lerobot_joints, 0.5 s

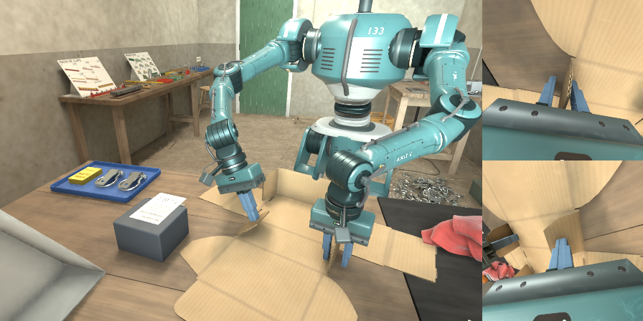R joints 72 18 -92 53 104 -60 26, 577 -56 43, 0 43 -90, 4 -90 -43, 0. L joints 65 13 -73 45 67 -85 32, 572 147 16, -9 1 -100, 3 -100 -1, 27. Torso joints 411. Base. Camera 1072 239 442, -76 -51 -40, -56 83 1
{"right_j1.pos": 72.2, "right_j2.pos": 17.7, "right_j3.pos": -91.6, "right_j4.pos": 53.3, "right_j5.pos": 103.7, "right_j6.pos": -60.5, "right_j7.pos": 25.9, "right_grip.pos": 0, "left_j1.pos": 64.7, "left_j2.pos": 12.9, "left_j3.pos": -72.7, "left_j4.pos": 44.9, "left_j5.pos": 67.2, "left_j6.pos": -85.1, "left_j7.pos": 32.1, "left_grip.pos": 25, "t1.pos": 411.5, "forward.pos": 0.0, "left.pos": 0.0, "turn_left.pos": 0.0}

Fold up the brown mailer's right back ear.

{"right_j1.pos": 70.8, "right_j2.pos": 11.5, "right_j3.pos": -91.6, "right_j4.pos": 47.9, "right_j5.pos": 102.7, "right_j6.pos": -59.5, "right_j7.pos": 26.5, "right_grip.pos": 25, "left_j1.pos": 64.5, "left_j2.pos": 12.1, "left_j3.pos": -72.8, "left_j4.pos": 43.5, "left_j5.pos": 67.2, "left_j6.pos": -84.7, "left_j7.pos": 31.5, "left_grip.pos": 25, "t1.pos": 411.0, "forward.pos": 0.0, "left.pos": 0.0, "turn_left.pos": 0.0}
